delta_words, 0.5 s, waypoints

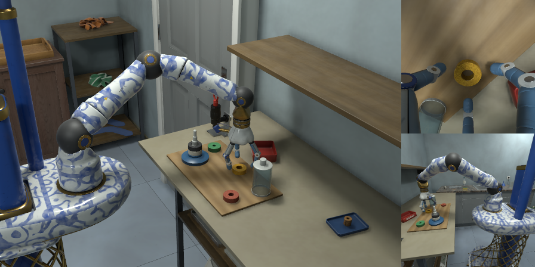R 138 932 1476, 0 100 -1, 80 0 60, 79, tips 0 -48 146, 41 24 146, -41 24 146. Base. Camera 982, 0 48 88, 100 0 0

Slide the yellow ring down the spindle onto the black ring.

R down 23 close 35t500518500i484490500m516490500 B500500500
